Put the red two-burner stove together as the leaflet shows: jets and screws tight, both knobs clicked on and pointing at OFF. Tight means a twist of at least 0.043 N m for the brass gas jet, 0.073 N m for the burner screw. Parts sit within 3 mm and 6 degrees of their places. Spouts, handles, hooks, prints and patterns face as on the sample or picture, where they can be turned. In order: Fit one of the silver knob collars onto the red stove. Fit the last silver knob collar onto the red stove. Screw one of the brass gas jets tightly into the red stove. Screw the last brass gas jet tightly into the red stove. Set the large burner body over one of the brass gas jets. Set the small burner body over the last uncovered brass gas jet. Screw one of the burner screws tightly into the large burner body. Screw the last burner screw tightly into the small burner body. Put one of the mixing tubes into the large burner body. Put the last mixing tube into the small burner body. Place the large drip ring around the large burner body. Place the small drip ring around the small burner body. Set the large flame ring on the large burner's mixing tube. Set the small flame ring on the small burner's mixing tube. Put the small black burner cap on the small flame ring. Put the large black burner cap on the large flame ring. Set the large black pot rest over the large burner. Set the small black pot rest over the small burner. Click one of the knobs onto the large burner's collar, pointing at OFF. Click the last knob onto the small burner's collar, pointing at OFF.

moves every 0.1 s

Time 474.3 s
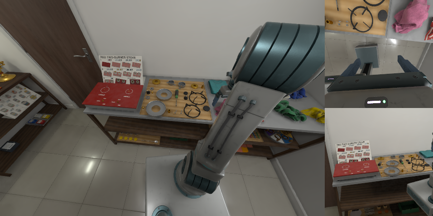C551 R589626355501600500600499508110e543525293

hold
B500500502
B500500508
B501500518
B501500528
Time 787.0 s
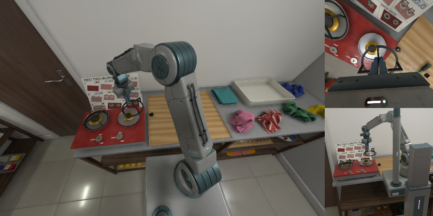C551 R439632369500600500570500572003e502540317

R465538497500491500500
R481541499
R492537499500498501500
R498527500
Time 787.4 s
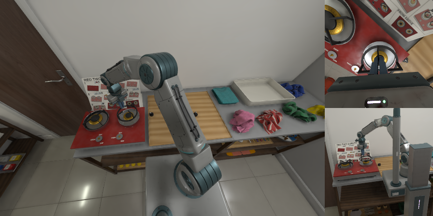C551 R429646369500600500563500577003e493549323

R500519500
R501512500
R501509500
R501504500
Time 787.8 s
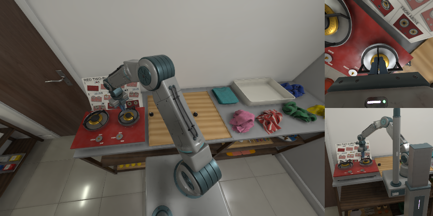C551 R429654369499600500563500578003e492552325

hold
hold
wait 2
R500501499499500499500
R500503499
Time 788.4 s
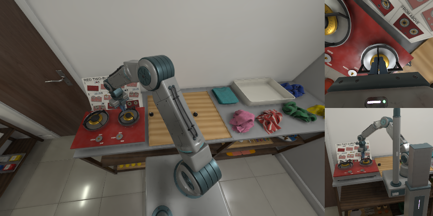C551 R429655369499600500563500577003e491552325

R500505500499500498500
R501505500
R501504500
R501504500
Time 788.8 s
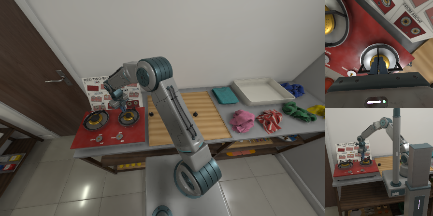C551 R429657369501600499563500578003e490553326

R500505500
R500505500
R500505500
R501505499
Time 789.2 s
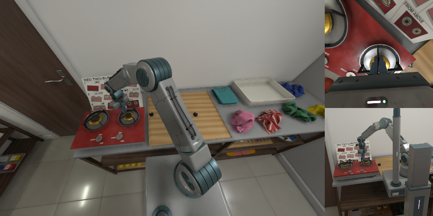C551 R429660369501600499563500577003e490554326

R501504499
hold
R500499500
hold
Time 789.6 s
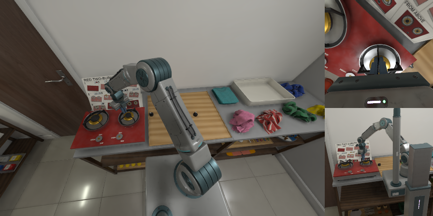C551 R429660368501600500563500577003e489555326

hold
hold
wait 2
R501500500500500500513
hold
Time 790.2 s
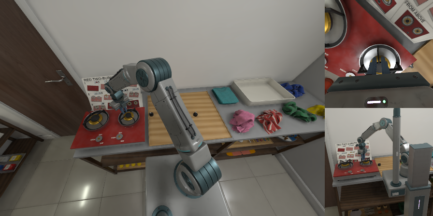C551 R429660369501600499563500578016e489555326

hold
hold
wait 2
R501483500
R505468501500501500509
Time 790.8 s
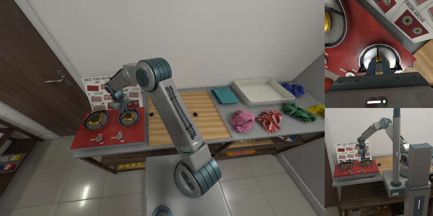C551 R429659368501600499563500577016e490554326

R523465502500505500500
R544477504500509500500
R560493507500512500500
R566505507500513500500
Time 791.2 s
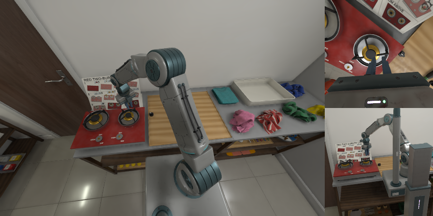C551 R444649370501600500571500570016e500544321

R568512507500514500500
R569514507500514500500
R569514507500514500500
R569513507500513500500
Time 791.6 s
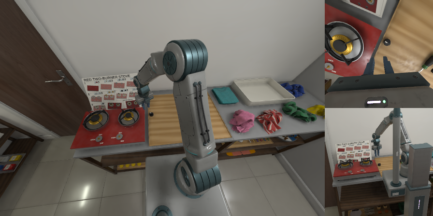C551 R469653372501600499582500557025e513539319

R568513507500513500500
R569513507500514500500
R569513508500514499500
R568513507500514499500
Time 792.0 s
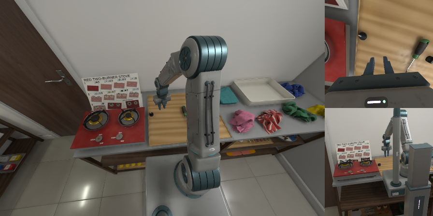C551 R500659376500600499593500538025e523537319

R568514507500514500500
R569514507500514500500
R569513508500514500500
R568513508500514500500
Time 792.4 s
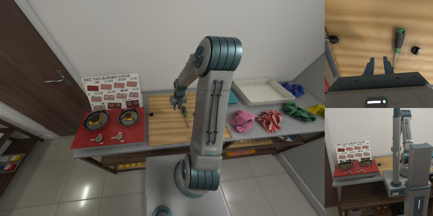C551 R528665378500600499598500519025e534539322

R567513508501513500500
R566513507501513499500
R560512506500512499500
R551512506500511500500
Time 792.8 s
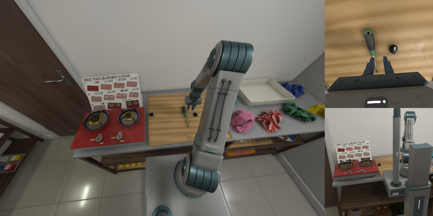C551 R552670381500600500600500502025e546543326

R539514504500508500500
R527516503500505500500
R514515502
R506513501
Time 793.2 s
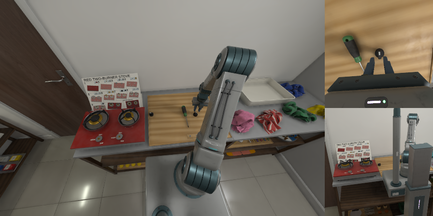C551 R567676382500600499600500492025e553548330

R501511500501501499500
R500509500
R499505500500500500500
hold
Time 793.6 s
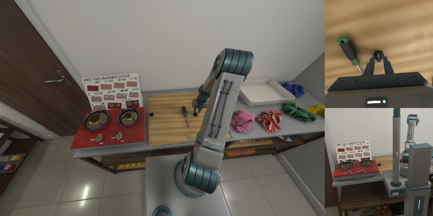C551 R568680382500600500600500491025e554550332

R500500500
hold
hold
R500505500
R500510500
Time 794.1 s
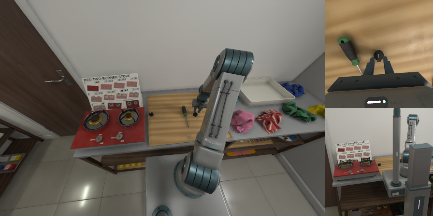C551 R568680382500600500600500492025e554551332

R500512500
R500510501
R500510500
R500509500
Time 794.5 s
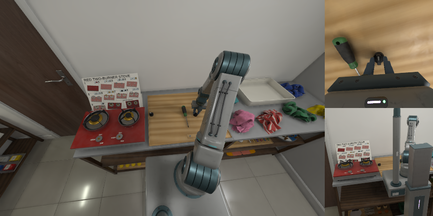C551 R568685382500600500600500492025e555554335

R500505500
hold
R499501500500500500475
hold
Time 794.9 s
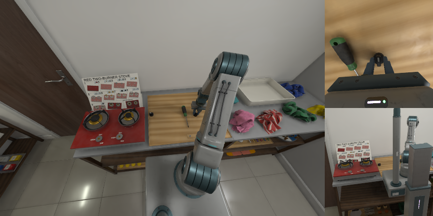C551 R568687382500600500600500492020e555554335

hold
hold
hold
hold
R499484500
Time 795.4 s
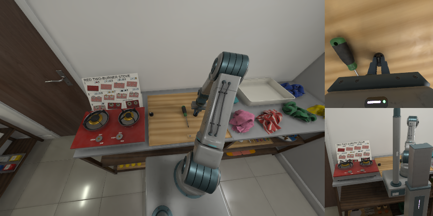C551 R568687382500600500600500492011e555554335

R497467499
R488454497
R475454494
R458461492500499500500
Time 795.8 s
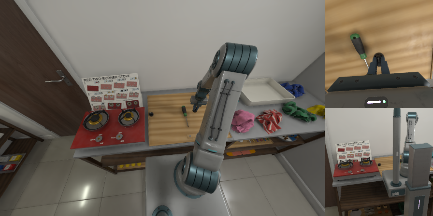C551 R561669381500600500600500491011e549544326

R445470489500498500500
R436480487500498500500e471482482
R433487486500498500500e472487485
R432490485499498500500
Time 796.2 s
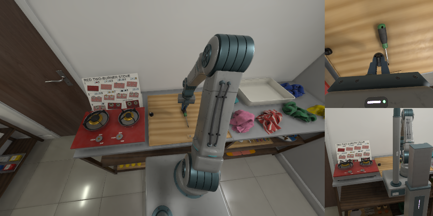C551 R535661376500600501600500494011e537536318

R433491483499498500500
R433490482500498501500
R433490481500498501500
R433491479500498500500
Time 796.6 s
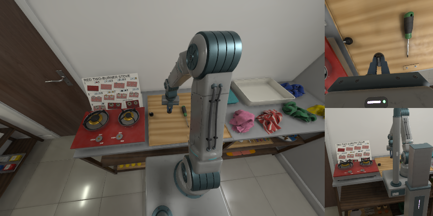C551 R507657369500600500600500497011e525533313

R434491478500497500500
R435491477
R435490477500498501500
R435490477500498500500
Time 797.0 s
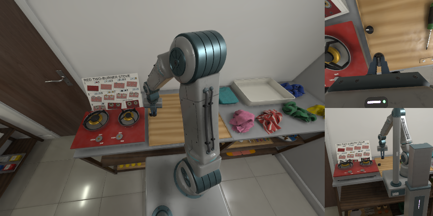C551 R480653359500600501600500500011e515532308

R435490475499498500500
R435491474499498501500
R436491474500498501500
R436491473500498500500
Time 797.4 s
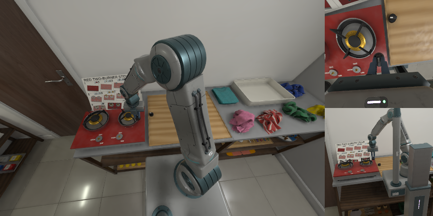C551 R456650350500600500600500503011e504533305

R436490473500497500500
R436491472
R437490472500498501500
R437490471500498501500
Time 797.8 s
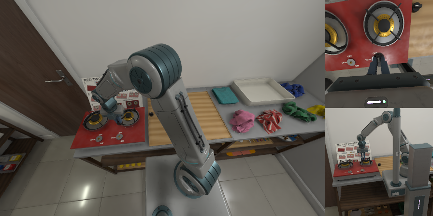C551 R427645338500600500600500506011e493537303

R437491471500498500500
R437495472500498500500
R439502473500498500500
R449516477500498501500
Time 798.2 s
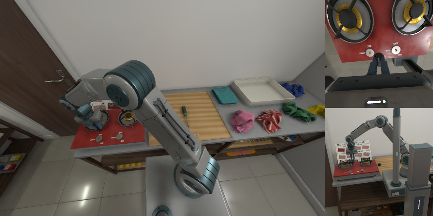C551 R401645326501600500600499509011e478545301

R462530482
R478536490
R490534496
R497526499
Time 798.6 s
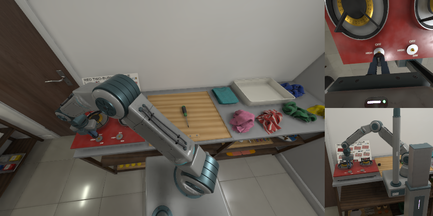C551 R393657323500600500600500510011e467555301

R500518500
R500512500
R501509500
R501505500
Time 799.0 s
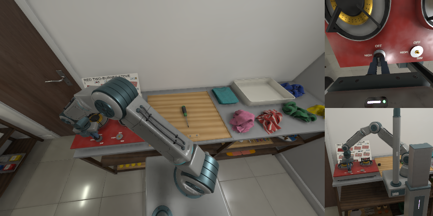C551 R393663322500600500600500510011e465557302

hold
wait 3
R500501500
R500503501500499500500
R501505501
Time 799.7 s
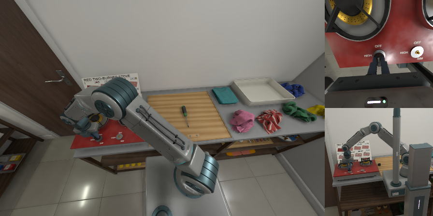C551 R393664323500600500599500510011e465558302

R501505501
R501505500
R500505500
R500505500
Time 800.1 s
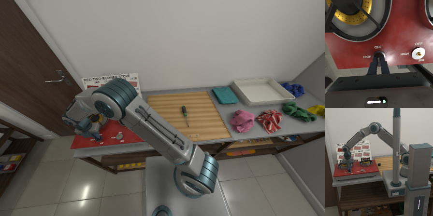C551 R393666323500600500599500511011e464559303

R500505500
R500504500
hold
R500500500
hold
